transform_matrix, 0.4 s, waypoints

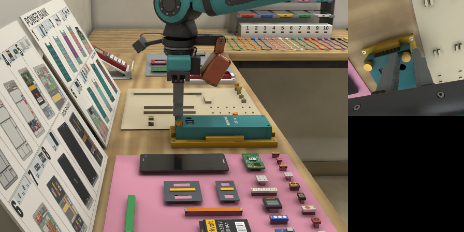R 796 -213 881, 0 0 -100, 17 -99 0, 21. Camera 606 818 1208, 18 -93 -31, -98 -19 1
matrix: 0.985 0.170 0.002 0.796 0.170 -0.985 0.002 -0.213 0.002 -0.001 -1.000 0.881; gripper: 0.021

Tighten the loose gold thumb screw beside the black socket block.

matrix: 0.519 0.855 -0.002 0.796 0.855 -0.519 0.004 -0.213 0.002 -0.004 -1.000 0.880
